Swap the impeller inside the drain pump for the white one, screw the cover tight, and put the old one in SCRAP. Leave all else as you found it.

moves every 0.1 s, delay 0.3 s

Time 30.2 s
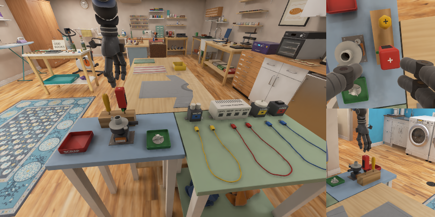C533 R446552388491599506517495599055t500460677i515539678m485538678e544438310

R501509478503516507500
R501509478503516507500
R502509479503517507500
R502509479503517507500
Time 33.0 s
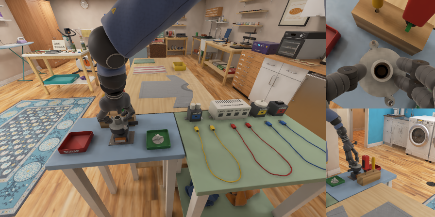C533 R446588364476589539585500552044t500466676i515533678m485533678e553446321

Rt500504500i500495500m500495500
Rt500505500i500495500m500495500
Rt500506500i500495500m500495500
Rt500505500i500495500m500495500
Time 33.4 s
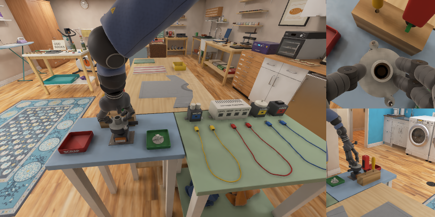C533 R446588364476589539585499553038t500468677i515529678m485529678e552445321

Rt500505500i500495500m500495500
Rt500505500i500495500m500494500
Rt500501500i500498500m500499500
Rt500505498i500497498m500496498
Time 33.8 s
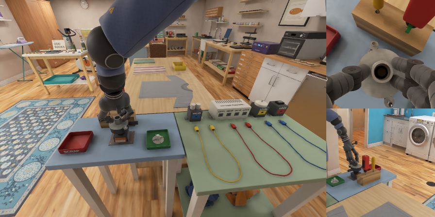C533 R446587364476589539585499553027t500474677i515524678m485524678e553445321

Rt500509496i500493497m500493497
Rt500513495i500491496m500490496
Ri500491497m500491497
R499496499m500491497
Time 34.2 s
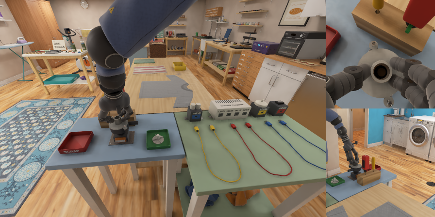C533 R446587364476589539585499553024t500475677i515522678m485522678e552445321

R499483499
R501470500
R509467506500502500500
R519476513500504500500e523494491
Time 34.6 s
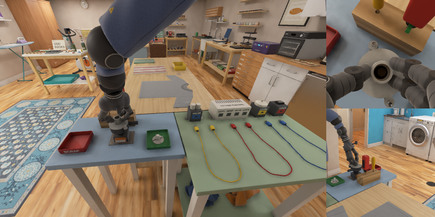C533 R446586364476589539585499553022t500477676i515521677m485522678e554444320

R529495521499506500500e522501501
R536512526499508500500e521509510
R540521528500509499500
R541522527500508499500
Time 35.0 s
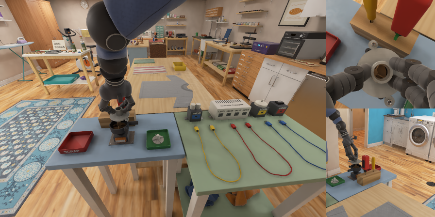C533 R452575369478589540587500550022t500477676i515521677m485522678e563441317

R540521526500508499500
R540520526500509500500e519514513
R540520527500509500500e526522519
R540520527500508499500e533531525
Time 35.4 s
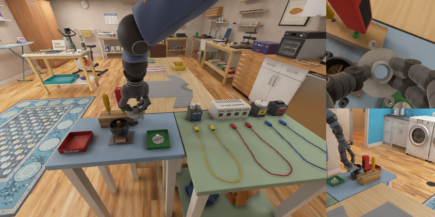C533 R470585381483590541592500539022t500477676i515521677m485522678e573448322

R540523527500508499500e537538528
R537524525500508499500e535541527
R526528517500506499500e529545530
R513531508e517541528
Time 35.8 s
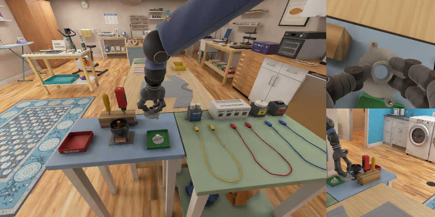C533 R488594393488590542596500527022t500477676i515521677m485522678e586459331

R504527502501501499500
R499518499
R498508498
hold
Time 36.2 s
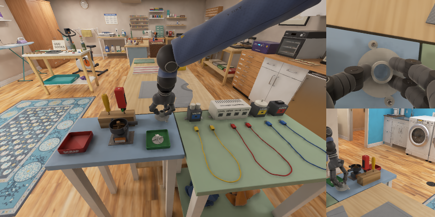C533 R497607400492590542598500520022t500477676i515521677m485522678e594475341

hold
hold
Rt500508497i500494498m500493498
R498500499t500503499i500498499m500498499
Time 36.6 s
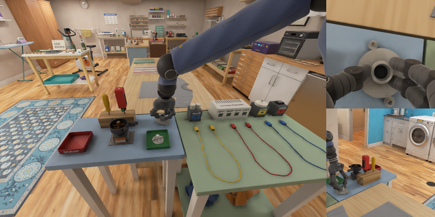C533 R498611400492590543598499520022t500477676i515521677m485522678e594476343

Rt500499500i500501500m500501500
Rt500498500i500502500m500502500
Rt500497500i500503500m500503500
Rt500496500i500504500m500504500
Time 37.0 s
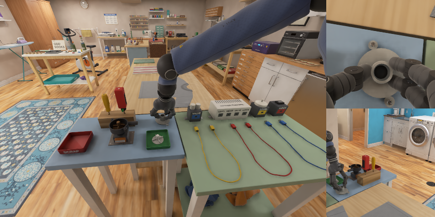C533 R497611400492590543598499520023t500476676i515522677m485523678e593476343

Rt500492500i500509500m500509500
hold
Rt500495500m500505500
R499496499
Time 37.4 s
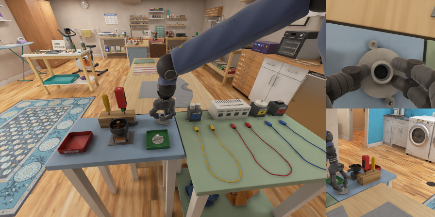C533 R497611400492590543598499520034t500471676i515527678m485528678e593476343

R499482499
R496468497500499500500
R483465487501493497500e493479486
R470469477502487495500e478476488
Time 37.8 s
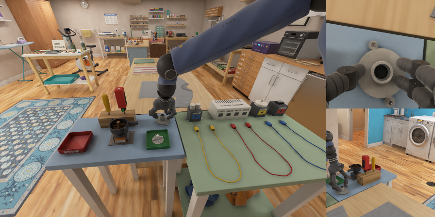C533 R497609400492590543598499520044t500466676i515533678m485533678e594475341

R461475472502484493500e471478491
R459479470502482493500e470481492
R461482470502482493500e470483492
R461480471502483493500e471483491
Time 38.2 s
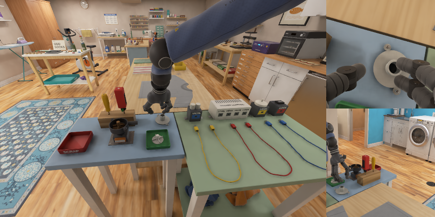C533 R487595392490590543593493536044t500466676i515533678m485533678e586464336

R461480470502482493500e470484490
R460481470502482494500e471484489
R460481470502482494500e471484488
R461481471502483493500
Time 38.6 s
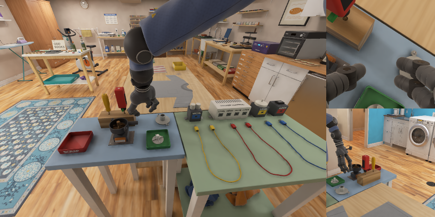C533 R470587379489589544579481559044t500466676i515533678m485533678e572456331

R462482472501483494500
R465485474501484495500
R475495481501489496500
R484504488501493497500
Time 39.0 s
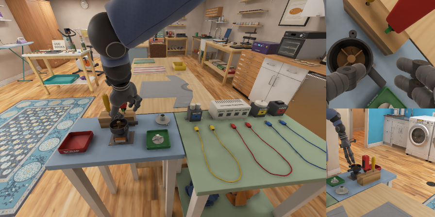C533 R453580367486589543559473576044t500466676i515533678m485533678e559449325

R492505494
hold
hold
hold
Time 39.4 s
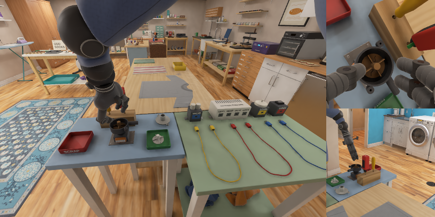C533 R446580362485589543548469582044t500466676i515533678m485533678e552448324

R497510503t500504500i500497500m500496500e496506507
R496521508t500511500i500489500m500488500e491512513
R496525508t500511500i500489500e491514515
R497521505t500501500i500499500m500499500e493513513
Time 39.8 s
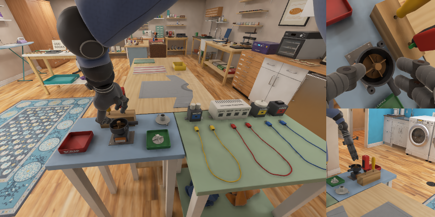C533 R446581362485589543548469582043t500466676i515533678m485532678e551448325

R499517501t500505499i500497499m500496499e495510511
R500513499t500501500i500500501m500499500e496508509
R499507499t500506499i500495499m500495499e498505506
Rt500508497i500493498m500493498e500503503
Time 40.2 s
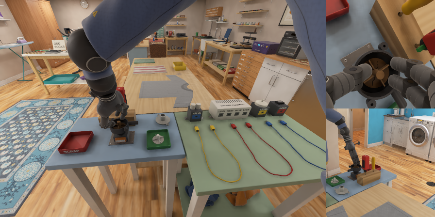C533 R445591365485589542548469582027t500474676i515525678m485524678e547453330

R499500498t500510496i500491497m500491497
Rt500508497m500493498
Ri500496499m500495499
Rt500491504i500505503m500504502
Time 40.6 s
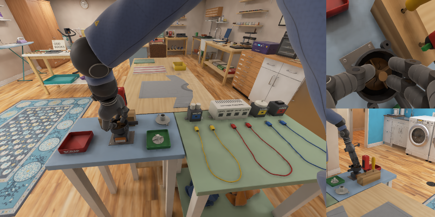C533 R445593365485589542548469582011t500484673i515518676m485517676e546454331

Rt500491504i500501503
R499499499500499500500
Ri500496500
Ri500495500
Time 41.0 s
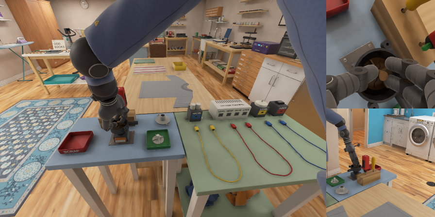C533 R445593365485589542548469582016t500480676i515518678m485519678e546454331

Ri500495500
Ri500495500
Ri500495500
Ri500495500
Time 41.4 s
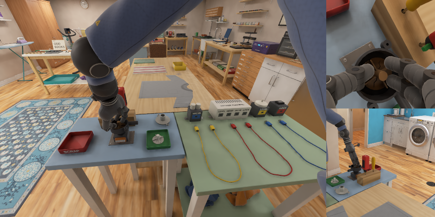C533 R445593365484589542547469582015t500479676i515513678m485520678e547454331

Rt500506498i500496498m500495498
Rt500518493i500488494m500485495
Rt500529486i500480489m500477490
Rt500525486i500481489m500477490
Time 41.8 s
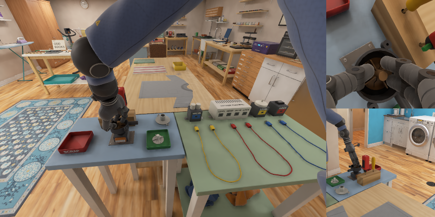C533 R445593365484589542547469583011t500480676i515508678m485520678e547454331

Rt500519491i500488495m500480492
Ri500489495m500479492
Rt500519490m500479491
Rt500521489i500488493m500477490
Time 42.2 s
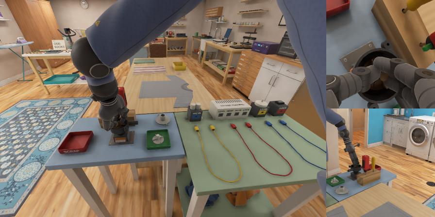C533 R445593365484589542547469583000t500489673i515498674m485515677e547454331

R499498499t500522489i500487493
R499497499t500523488m500476489
R499496499i500486492
R499495499t500524487m500475489
R499494499i500486492
R499490499
R499486498t500525486i500485492m500475488
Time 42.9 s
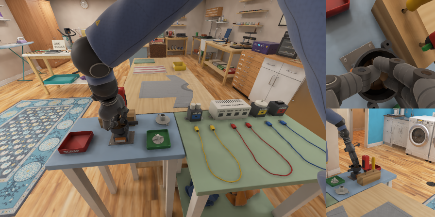C533 R445593365484589542547469583000t500489674i515498674m485515677e547454330

R499483498
R499480499
R496472498
R492468497500499499500e503488487
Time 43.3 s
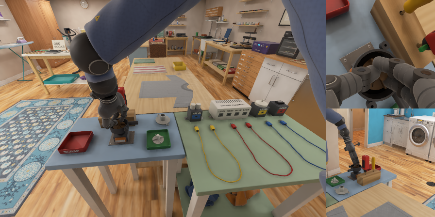C533 R445590365484589542547469583000t500489674i515497674m485515677e549452329

R479478496500497500500e492492491
R461498493500493500500e474504501
R449514491500491500500e461513509
R446519490500491500500e458516510
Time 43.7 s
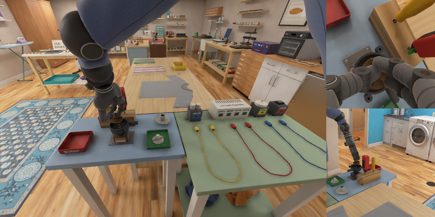C533 R442578364484589542546469583000t500489674i515497674m485515677e549448324

R447518489500491500500e459516509
R448519489500490501500e460518509
R450518490500490501500
R453517491500491501500
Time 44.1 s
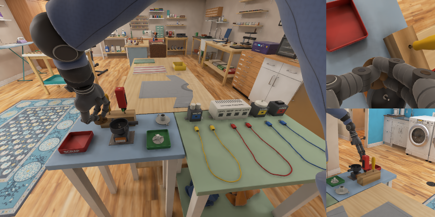C533 R422583361479590539536469588000t500489674i515497674m485515677e531453326

R460515492500493501500
R470511493501494501500
R482506495501496501500
Rt500524487m500474488
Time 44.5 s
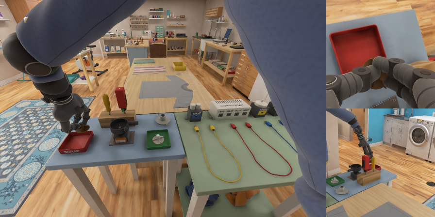C533 R401592357474590536523470592000t500489674i515497674m485515677e515461329

hold
R501498499
R500499499
hold
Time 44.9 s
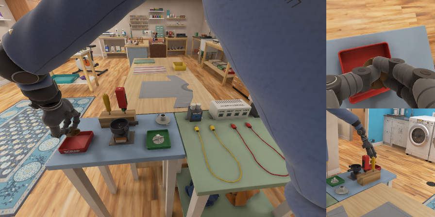C533 R394594356472589535519469593000t500489674i515497674m485515677e512462329

hold
R501499499
hold
hold
hold
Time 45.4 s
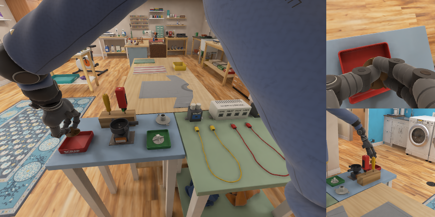C533 R394594356472589535520469593000t500489674i515497674m485515677e512462329

R499513499500500499500
R498527499501500498500
R497533499
R498530498501500499500
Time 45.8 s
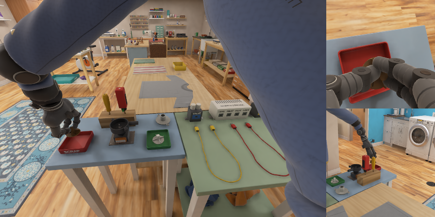C533 R394596356472589535519469593000t500489674i515497674m485515677e511464330

R500523498
R501515498e493509503
R501507499m500473487
R500501499
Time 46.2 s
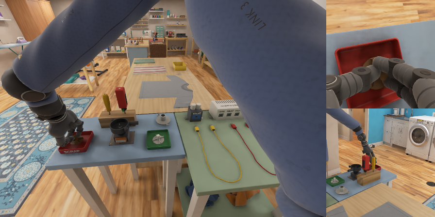C533 R393609356474590536519468593000t500489674i515497674m485515677e504470332

hold
hold
Rt500516492i500490494m500482492
R500500499t500504499i500498499m500496499
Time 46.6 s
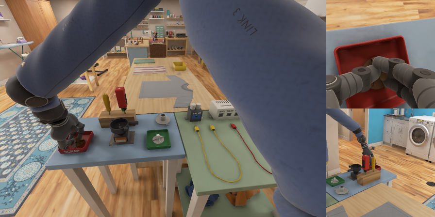C533 R393611356474590536519468593000t500489674i515497674m485515677e503471332

Rt500499500i500501500m500501500
Rt500498500i500502500m500502500
Rt500497500i500503500m500503500
R500500500t500494500i500507500m500504499
Rt500494501i500517502m500505500
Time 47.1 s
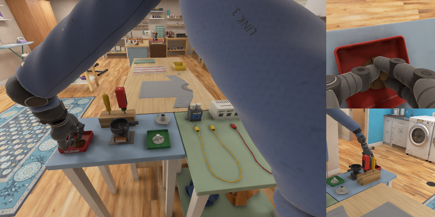C533 R393611355474590536519468593000t500487674i515499674m485517678e503471332

Rt500495502i500517503m500503500
Rt500497502i500513503m500500501
R501498499i500507502
Rt500499500
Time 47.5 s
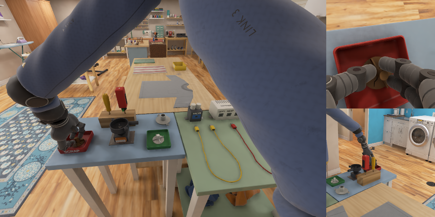C533 R393612356474590536519468593014t500481675i515513676m485522678e503471332

Rt500499500
hold
Ri500501500
R500491499
R500476499
R501461499
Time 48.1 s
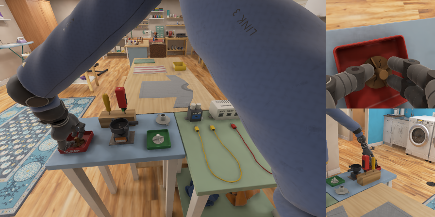C533 R394611356474590536519468593019t500479676i515520678m485521678e504471332

R503452499500501500500
R514456500500505500500
R531469500500511500500
R545482502500515500500e527482494
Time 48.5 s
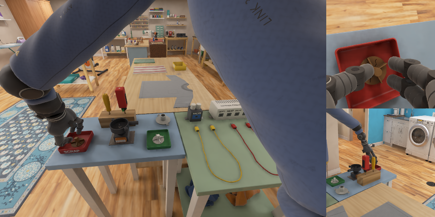C533 R394600356474589536519468593019t500478676i515520678m485521678e509463328

R550488502499517500500e527485495
R551491501499518500500e526488497
R552492501500518500500e526489498
R551492502500518499500e525490497
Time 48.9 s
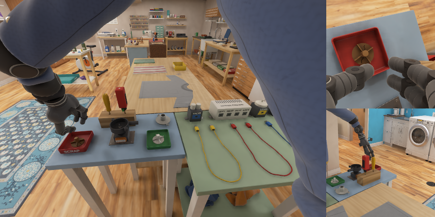C533 R408588357480589540534468588019t500478676i515520678m485521678e520455325

R552492502499518499500e525491497
R551492502499518499500e525491497
R551492502499519499500e525492496
R551493501500519499500e525493496
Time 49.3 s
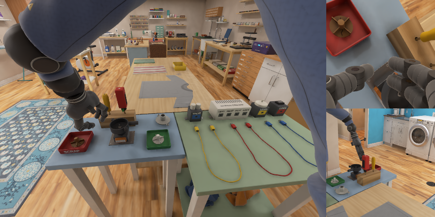C533 R431585358490590543557469576019t500478676i515521678m485521678e533450324

R551493501500518499500e526493496
R552492502499518499500e528493496
R551492503499518499500
R550492502500518499500
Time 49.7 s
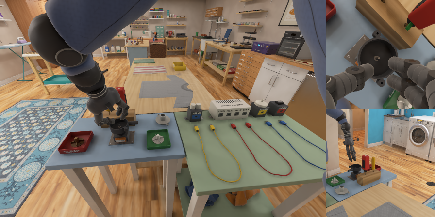C533 R453581359501590544575470559019t500478676i515521678m485521678e545446321

R551492502500519499500
R546502502499517499500e523501500
R536518502499513499500e512508508
R524533501500509499500e499515518
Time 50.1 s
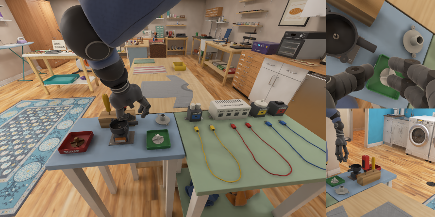C533 R476578360512590541588471538019t500478676i515521678m485521678e559444320

R510540500e489520524
R501537499500501499500e485520523
R499529497
R499516498
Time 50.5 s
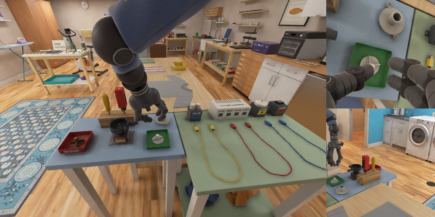C533 R490588361519591538593471522019t500478676i515521678m485521678e560449326

R500506498
R499500499
hold
hold
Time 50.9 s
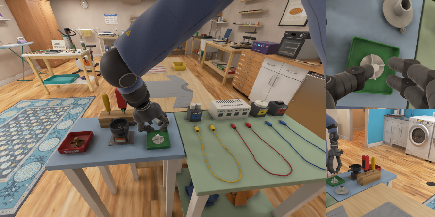C533 R490599360520590538593470522019t500478676i515521678m485521678e557454330

hold
hold
R498499499
hold
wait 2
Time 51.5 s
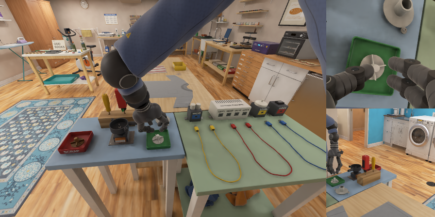C533 R490599361520590538593470522019t500478676i515521678m485521678e557454331

R499509501500502500500
R500519504500504500500
R500523504500504500500
R500519502e490512510
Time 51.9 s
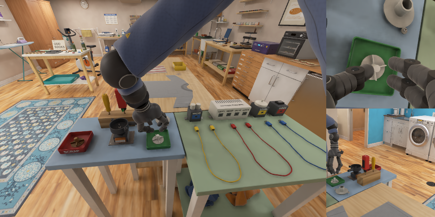C533 R490600361520590537593470521019t500478676i515521678m485521678e556455332

R500516499e492510508
R500511498
R500506499
hold
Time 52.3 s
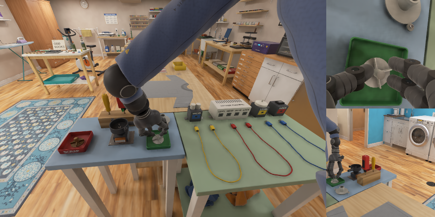C533 R490610362522591536594470518019t500478676i515521678m485521678e552460336

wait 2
Rt500504500i500495500m500495500
R499498498
Rt500504500m500494500
Rt500504500i500495500m500494500
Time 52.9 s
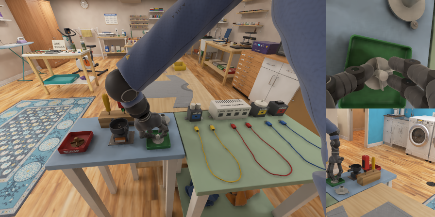C533 R490611362521591537594471518019t500478676i515520678m485521678e551461338

Rt500504500i500495500m500494500
Rt500499500i500495500m500499499
Rt500499500i500495500
Ri500495500m500500499
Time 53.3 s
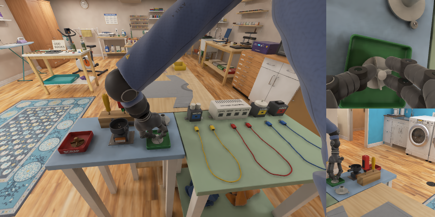C533 R490611362521591537594471518008t500483676i515514678m485514679e551461337

Rt500506498i500497498m500495498
Rt500517493i500489495m500486495
Rt500519491i500489494m500484494
Rt500516493
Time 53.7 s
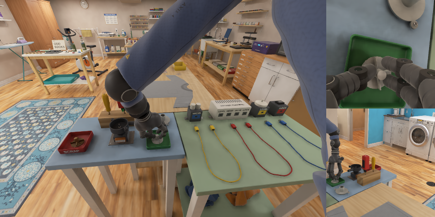C533 R490611362521591537594471518006t500483677i515509678m485515678e551461337

Rt500515493i500494497m500481492
Rt500515493m500480492
R499496499t500516492m500479491
R499483499t500517492i500494497
